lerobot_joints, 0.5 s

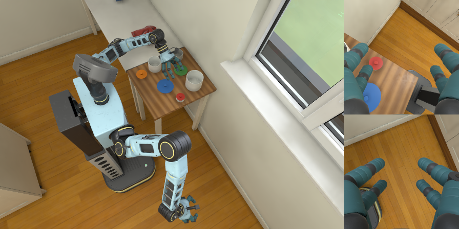R joints 143 23 102 126 95 56 135, 224 -585 960, 49 -18 -85, -34 -94 1, 45, tips 19 -31 131, 19 30 131, -19 31 131, -19 -31 131. L joints 51 43 -31 112 -87 82 -89, 476 83 1099, 16 -73 -67, -82 -47 32, 90, tips 19 53 131, 19 -54 131, -19 -54 131, -19 54 131. Torso joints 699. Base. Camera 78 -566 2125, 23 37 -90, 89 -46 4
{"right_j1.pos": 143.0, "right_j2.pos": 23.5, "right_j3.pos": 101.6, "right_j4.pos": 126.1, "right_j5.pos": 94.6, "right_j6.pos": 55.6, "right_j7.pos": 135.3, "right_grip.pos": 40, "right_thumb_x.pos": 18.6, "right_thumb_y.pos": -30.6, "right_thumb_z.pos": 130.9, "right_index_x.pos": 18.6, "right_index_y.pos": 30.1, "right_index_z.pos": 131.0, "right_middle_x.pos": -18.6, "right_middle_y.pos": 30.8, "right_middle_z.pos": 130.9, "right_ring_x.pos": -18.6, "right_ring_y.pos": -31.2, "right_ring_z.pos": 130.9, "left_j1.pos": 51.3, "left_j2.pos": 42.9, "left_j3.pos": -30.8, "left_j4.pos": 111.5, "left_j5.pos": -87.0, "left_j6.pos": 82.3, "left_j7.pos": -88.8, "left_grip.pos": 81, "left_thumb_x.pos": 18.6, "left_thumb_y.pos": 52.8, "left_thumb_z.pos": 131.3, "left_index_x.pos": 18.6, "left_index_y.pos": -53.7, "left_index_z.pos": 131.4, "left_middle_x.pos": -18.6, "left_middle_y.pos": -53.7, "left_middle_z.pos": 131.4, "left_ring_x.pos": -18.6, "left_ring_y.pos": 53.8, "left_ring_z.pos": 131.4, "t1.pos": 699.1, "forward.pos": 0.0, "left.pos": 0.0, "turn_left.pos": 0.0}

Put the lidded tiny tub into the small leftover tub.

{"right_j1.pos": 143.0, "right_j2.pos": 23.5, "right_j3.pos": 101.6, "right_j4.pos": 126.1, "right_j5.pos": 94.6, "right_j6.pos": 55.6, "right_j7.pos": 135.3, "right_grip.pos": 40, "right_thumb_x.pos": 18.6, "right_thumb_y.pos": -30.6, "right_thumb_z.pos": 130.9, "right_index_x.pos": 18.6, "right_index_y.pos": 29.7, "right_index_z.pos": 130.8, "right_middle_x.pos": -18.6, "right_middle_y.pos": 30.5, "right_middle_z.pos": 130.9, "right_ring_x.pos": -18.6, "right_ring_y.pos": -31.1, "right_ring_z.pos": 130.6, "left_j1.pos": 46.4, "left_j2.pos": 39.8, "left_j3.pos": -45.9, "left_j4.pos": 110.6, "left_j5.pos": -113.1, "left_j6.pos": 73.7, "left_j7.pos": -85.0, "left_grip.pos": 45, "left_thumb_x.pos": 18.6, "left_thumb_y.pos": 31.2, "left_thumb_z.pos": 131.3, "left_index_x.pos": 18.6, "left_index_y.pos": -33.2, "left_index_z.pos": 131.4, "left_middle_x.pos": -18.6, "left_middle_y.pos": -33.2, "left_middle_z.pos": 131.4, "left_ring_x.pos": -18.6, "left_ring_y.pos": 33.2, "left_ring_z.pos": 131.4, "t1.pos": 699.1, "forward.pos": 0.0, "left.pos": 0.0, "turn_left.pos": 0.0}
